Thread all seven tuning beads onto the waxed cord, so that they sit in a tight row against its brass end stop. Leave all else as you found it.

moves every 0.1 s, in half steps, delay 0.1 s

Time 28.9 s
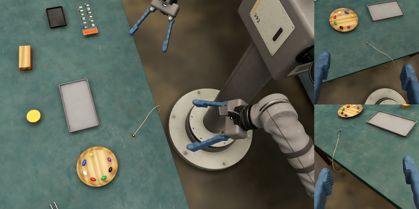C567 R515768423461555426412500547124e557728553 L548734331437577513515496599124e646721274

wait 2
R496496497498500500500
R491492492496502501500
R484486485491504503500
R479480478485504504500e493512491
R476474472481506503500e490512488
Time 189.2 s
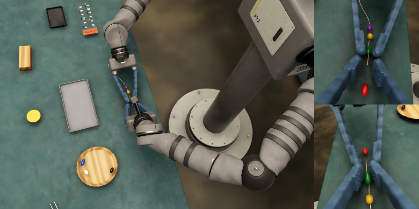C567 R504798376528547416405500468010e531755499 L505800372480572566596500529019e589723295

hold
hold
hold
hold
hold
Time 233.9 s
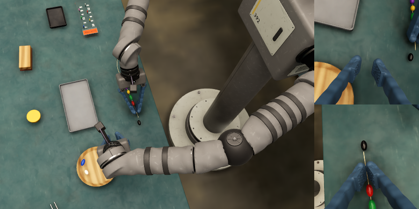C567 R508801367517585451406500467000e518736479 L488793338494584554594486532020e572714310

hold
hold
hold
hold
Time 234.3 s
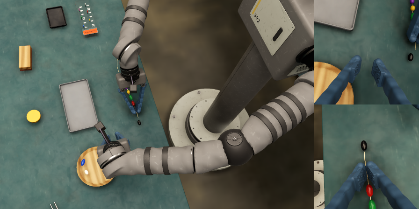C567 R508801367517585451406500467000e518736479 L488793338494584554594486532020e572714310

hold
hold
hold
hold
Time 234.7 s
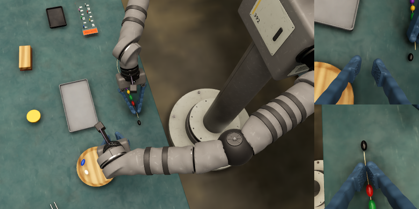C567 R508801367517585451406500467000e518736479 L488793338494584554594486532020e572714310

hold
hold
hold
hold
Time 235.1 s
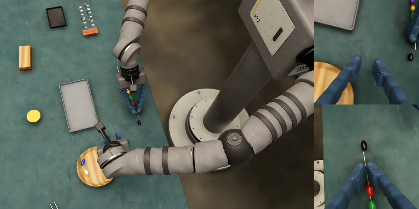C567 R508801367517585451406500467000e518736479 L488793338494584554594486532020e572714310

hold
hold
hold
hold
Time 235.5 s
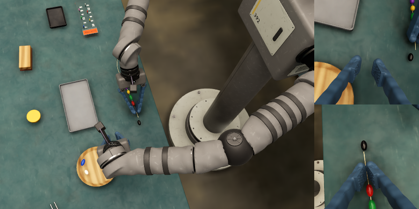C567 R508801367517585451406500467000e518736479 L488793338494584554594486532020e572714310

hold
hold
hold
hold
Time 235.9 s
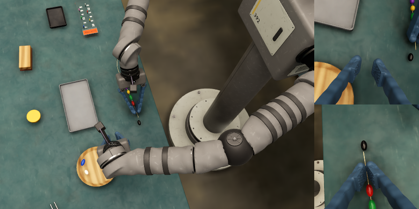C567 R508801367517585451406500467000e518736479 L488793338494584554594486532020e572714310

hold
hold
hold
hold
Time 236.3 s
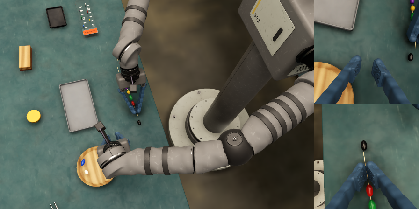C567 R508801367517585451406500467000e518736479 L488793338494584554594486532020e572714310

hold
hold
hold
hold
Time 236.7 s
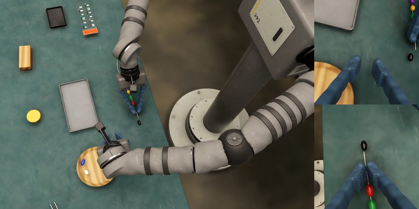C567 R508801367517585451406500467000e518736479 L488793338494584554594486532020e572714310

hold
hold
hold
hold
hold
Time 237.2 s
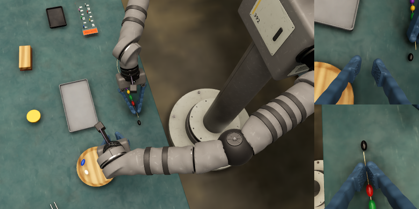C567 R508801367517585451406500467000e518736479 L488793338494584554594486532020e572714310

hold
hold
R500500500504500501500
R500500500508500503500
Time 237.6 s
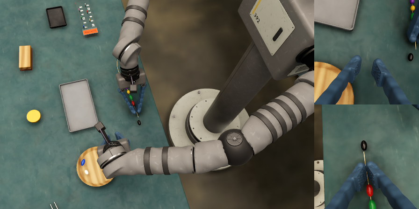C567 R508801367517586451406500467000e518736479 L488793338494584554594486532020e572714310

R500502498513500504500
R500502498517500507500
R500502498521500505500
R498502500523500508500
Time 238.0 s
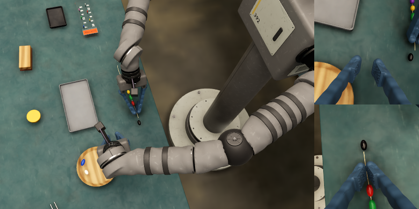C567 R508801367514590459406500467000e517732474 L488793338494584554594486532020e572714310

R498502500523500508500
R500502500521500507500
R500502500517500507500
R498500500513502504500
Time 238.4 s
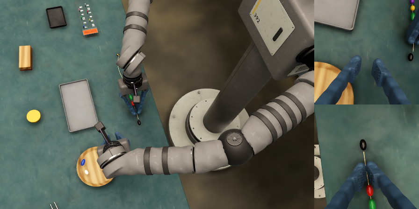C567 R508801367510595470406500467000e516727468 L488793338494584554594486532020e572714310

hold
hold
hold
hold
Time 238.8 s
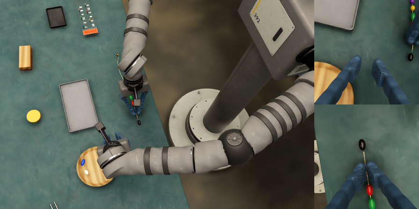C567 R508801367509596473405500468000e516726465 L488793338494584554594486532020e572714310

hold
hold
hold
hold
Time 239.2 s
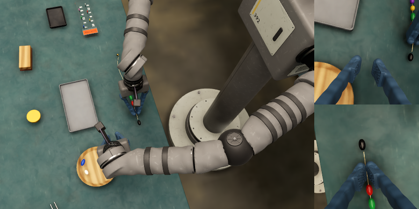C567 R508801367509596473405500468000e516726465 L488793338494584554594486532020e572714310

hold
hold
hold
hold
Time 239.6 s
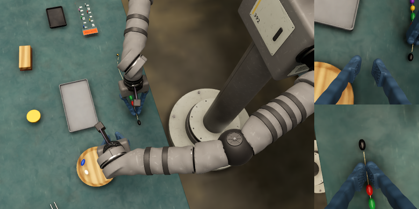C567 R508801367509596473405500468000e516726465 L488793338494584554594486532020e572714310

hold
hold
hold
hold
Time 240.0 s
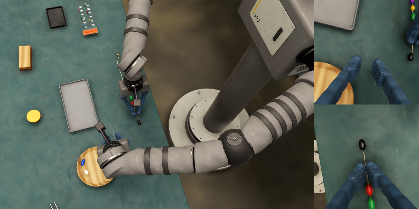C567 R508801367509596473405500468000e516726465 L488793338494584554594486532020e572714310

hold
hold
R502506500
R502510500
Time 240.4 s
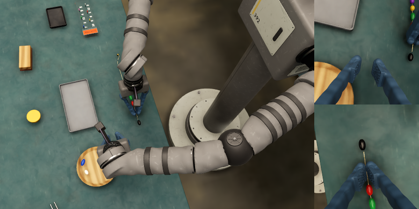C567 R508802367509596473405500468000e516726465 L488793338494584554594486532020e572714310

hold
R502506500
hold
hold
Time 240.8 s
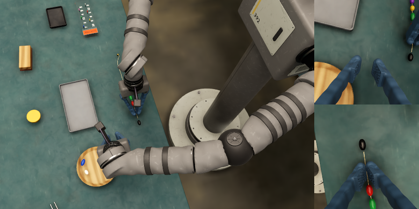C567 R508802367509596473405500468000e516726465 L488793338494584554594486532020e572714310

R502510500
R504512501
hold
hold
R504514501
R504516501
hold
hold
R504520501
R504522499
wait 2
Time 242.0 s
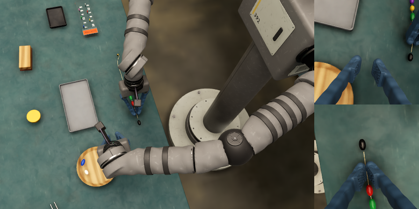C567 R508802367509596473405500468000e516726465 L489793338494584554594486532020e572714310

R506524499
R506526499
hold
hold
R506530499
R506532499
hold
hold
R508534499 L498502500
R509536497
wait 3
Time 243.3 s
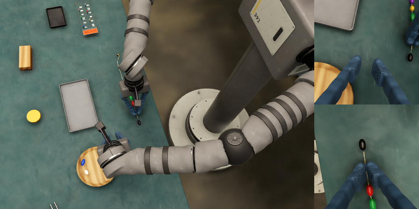C567 R508802367508596473405499468000e516726465 L489793338494584554594486532020e572714310

R509538497
R511540498
hold
R511540498500498498500
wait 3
R511542496
R511544496
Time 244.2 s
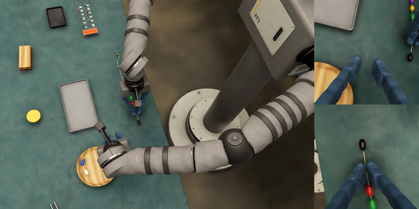C567 R508802367508596474405499467000e516726465 L489793338494584554594486532020e572714310

hold
hold
R511546496
R511548496
R511548496498500498500
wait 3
R511550496
hold
R513552496
hold
R498502498500500500500
hold
hold
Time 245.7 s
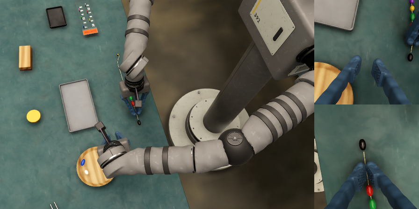C567 R508802367508597475406499467000e516725464 L488793338494584554594486532020e572714310

hold
L500500500
hold
R500502500506500501500 L500500500
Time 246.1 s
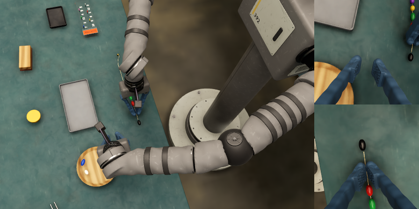C567 R508802366508596474405499467000e516726465 L489793338494584554594486532020e572714310

R500502500512500504500
R500502500513500504500
hold
hold
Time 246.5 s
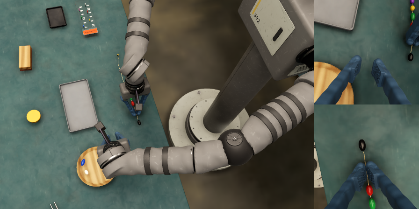C567 R508802366506598480406499467000e516724461 L488793338494584554594486532020e572714310

hold
R500500500
hold
R503500496
R503500494
R504500490
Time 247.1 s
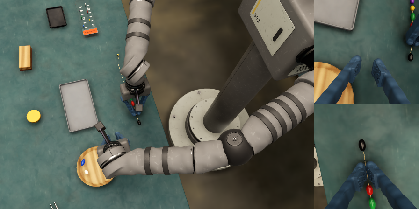C567 R508802366506598481405499467000e516723460 L488793338494584554594486532020e572714310

R504500490
hold
R501500496
hold
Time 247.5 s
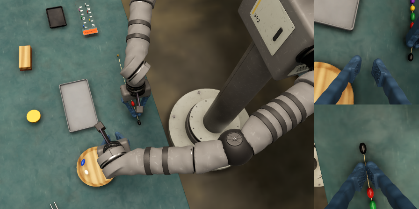C567 R509802365506598481405499467000e517723459 L488793338494584554594486532020e572714310

hold
hold
R503500494
R504500488500502500500
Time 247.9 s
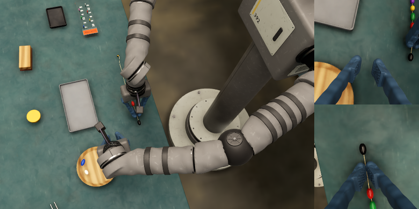C567 R509802365506598481405499467000e517723459 L488793338494584554594486532020e572714310

R505500485
R505500485500504500500
R504500487
R504502487500504498500
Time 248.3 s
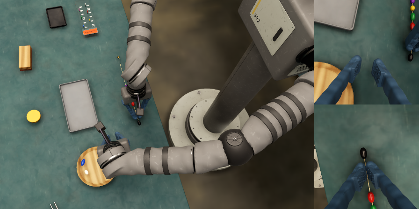C567 R509802363506598481405499469000e517723456 L488793338494584554594486532020e572714310

hold
hold
hold
hold
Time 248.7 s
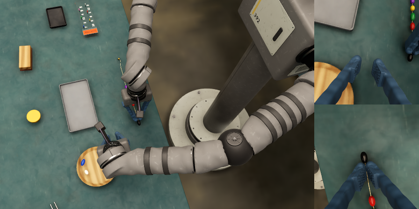C567 R510802361506598481405500470000e518724455 L488793338494584554594486532020e572714310

hold
hold
hold
R500500498
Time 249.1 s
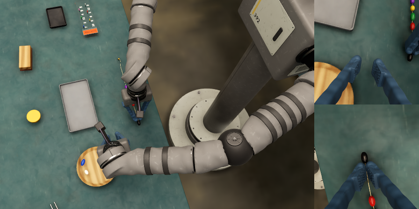C567 R510802361506598481405500470000e518724455 L488793338494584554594486532020e572714310

R500500498500500500524 L496498499500496500497
L492496497500488500500
L487490496498476502500
L481486493498464502500
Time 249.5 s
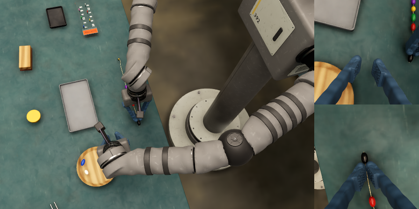C567 R510802361506598481405500470000e518724455 L488793338493584554593486534019e573714310

R496502499 L475484490497456504500
R496502499 L472486487497452504500
R498500498496500499500 L470484485497450504500
R499500492490500498500 L470486485497450504500
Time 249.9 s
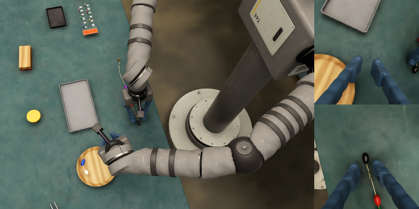C567 R510801361506598481405500470023e518723455 L484790336478585548581488558017e579710302

R503498482481500495500 L472488485497450504500
R508498475471500491500 L472488483495450503500
R509496467463500488500 L472488485497450504500
R509496467460500487500 L470490483497450504500
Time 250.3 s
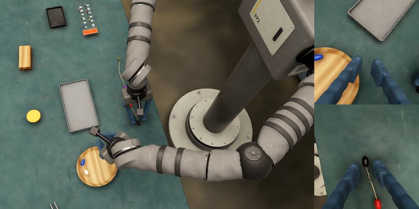C567 R511801358509595470405500470024e518728461 L479788334464585538561491579017e582706299

R509496469463500488500 L470490483497450504500
R508500475469500491500 L473492481496450501500
R505500483479500495500 L473492481495450503500
L473492479495450503500e480454523
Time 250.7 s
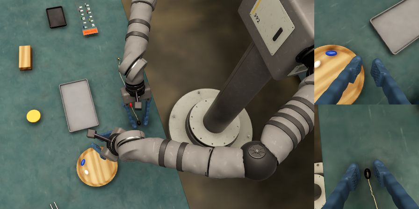C567 R512801353515586452405500470024e519736466 L474787331454585524536493593017e581701299

L473494479497450504500e477454529
L473494479497450504500e475468530
L473496477498450502500e475482528
L473498477496450501500e477496527
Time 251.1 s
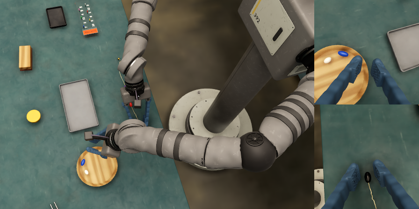C567 R512800352516584449405500470024e519737467 L470786327447585508509496600017e577695304

L473498477495450503500e475502530
L475500478495450503500
L476500476495450503500
L476502474495450503500
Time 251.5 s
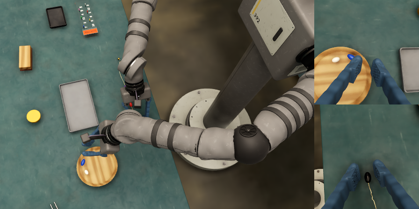C567 R512800352516585449405500470024e519737467 L466786324446584491480497598017e573695309

L478506474495450503500e469518544
L482510475495450503500e469526544
L486514475495450503500
L488516476495450503500
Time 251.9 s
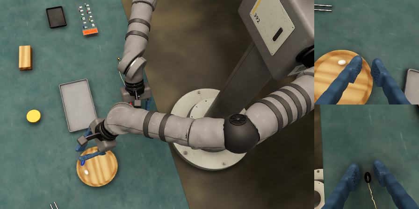C567 R512801352516585449405500470024e519737467 L462787319450583475453499588017e567699317

L492518476495450503500
L497522479495450503500
L503524482495450503500
L507524485495450503500e474548561
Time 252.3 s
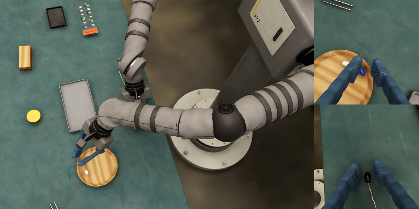C567 R512801352516584449405500470024e519737467 L461789316457582461433499574017e563702324

L508520489496456501500
L507516493496464501500
L507510495498476502500
hold
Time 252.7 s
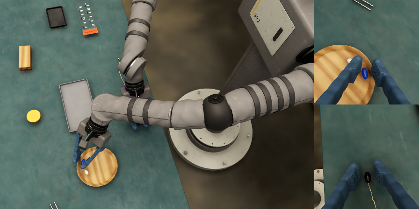C567 R512801352516584449405500470024e519737467 L462793313469580449415500552017e559710335

hold
hold
hold
R500500500485502495497 L491502505502500502500
R498500500471506491500 L485502508503500505500
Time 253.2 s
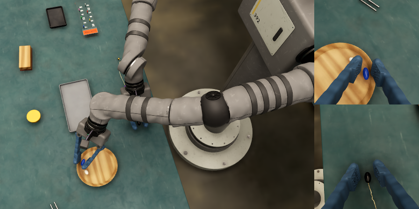C567 R512800352516584449405500470024e520738468 L462793313470580448413499549017e559711335

R498500502461508488500 L480502513505500509500
R498500502463506490484 L477502515506500513500
R498500502475504494500 L480508513508500515500
R500500500487502496500 L482512511510498516500
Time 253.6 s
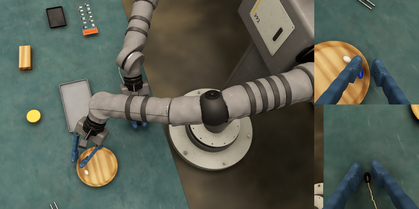C567 R512800353518572433404500474010e523747477 L459794315466580450413493549017e559712336

R500500500494502497496 L487514506508500513500
L493512503506500511500
R500502500500500500504 L502510498
L509506495
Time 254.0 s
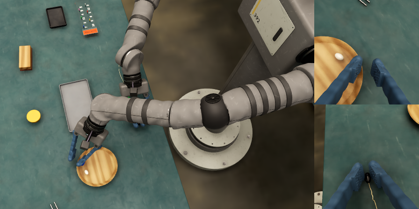C567 R512800353519569430403500475009e524748478 L457796316460579453414485548017e560713333

L511502492
L514502490
R499502506498500500500 L514502490
R498502512496498499500 L513504492
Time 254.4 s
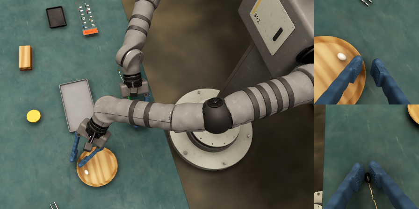C567 R512800353519569430403500474009e524748478 L459796315459579454414484548016e561711330

R495500521492498497500 L513504492
R491502529490498496500 L513504492
R488502535490498496500 L511498494
R488500537490496498500 L509490495498500498500
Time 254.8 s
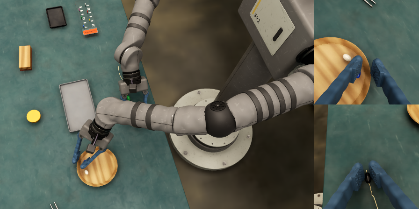C567 R511800355520566427404500473009e525750481 L461796314459579454414484548017e562710328

R488498537488496496500 L507484495495498491500
R488496535488496496500 L507484493491500482500
R492494527 L511490492487500478500
R495494517492498499500 L513494492487500478500
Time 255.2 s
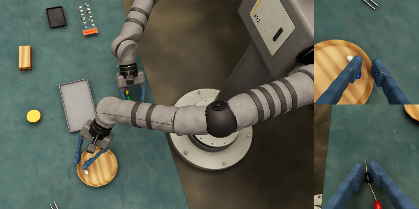C567 R509799362523560423404500471009e527752489 L462794313464580451413490549017e561709330

R499494508 L511498494
R499496504
hold
L502500500
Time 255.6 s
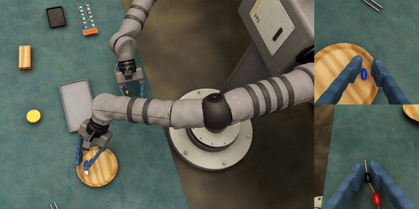C567 R509799363524558422404499471009e527752490 L464793312470580448413500549017e559709333

hold
hold
hold
hold
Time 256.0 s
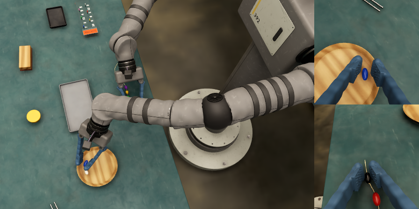C567 R509798364524558422404500471009e527752490 L464793312471580447413500549017e559709333

hold
L500508500500502500500
L500514500500506500500
L502520502500510500500
